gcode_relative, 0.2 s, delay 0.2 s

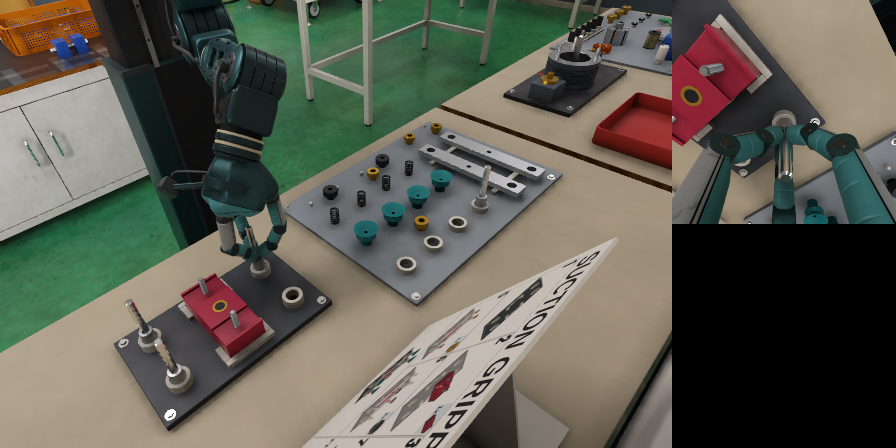R 381 -140 912, 0 0 -100, -36 93 0, 4, tips 0 -10 152, 9 5 152, -9 5 152. Base. Camera 817 -337 1350, -59 48 -66, 67 74 -6

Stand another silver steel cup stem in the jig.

G91 G1 X0.0 Y0.2 Z-0.4 A0.0 B0.0 C0.0 S0.0
M100 (thumb) 0.0 -11.4 6.2
M100 (index) 14.6 8.5 9.7
M100 (middle) -15.3 8.1 10.2
